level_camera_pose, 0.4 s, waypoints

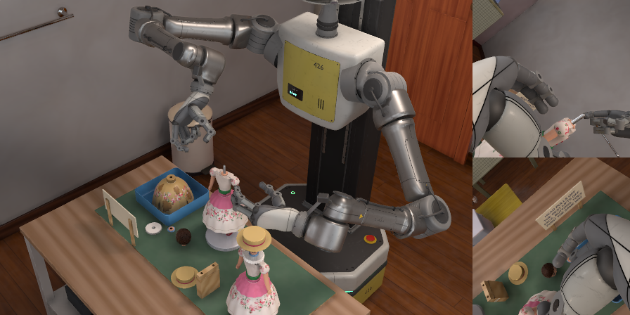R -112 965 1317, 33 57 -75, -86 52 1, 29, tips 14 19 122, 17 82 124, 7 47 80, -11 43 71. L 30 1009 1191, -46 -6 89, 88 7 46, 58, tips 13 -14 134, 26 -88 135, 7 -88 136, -11 -44 71. Base. Camera 1239, 0 61 80, 100 1 0
R472741579533557425414552501029t500500500i500500500m500500500r500500500 L508752548454494589588507546058t500500500i500500500m500500500r500500500 B500500500

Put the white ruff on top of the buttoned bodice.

R467740576526550417428567518029 L512744545452506588588500548058r500500499
